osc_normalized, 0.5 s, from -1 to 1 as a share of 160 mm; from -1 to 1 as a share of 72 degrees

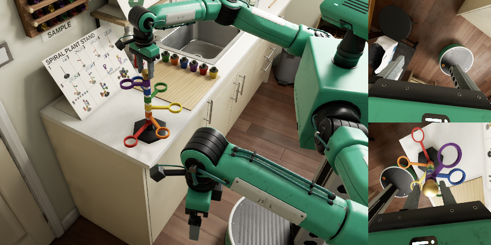R 713 -3 310, 0 1 -100, 85 -53 -1, 44. L 436 547 335, 0 0 -100, 0 -100 0, 110. Base. Camera 415 933 979, 11 -72 -69, -98 -18 3

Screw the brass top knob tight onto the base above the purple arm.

[0.001, 0.001, 0.003, -0.002, -0.006, 0.812, 0.20, 0.000, 0.000, 0.000, 0.000, 0.000, 0.000, -1.00, 0.000, 0.000, 0.000]
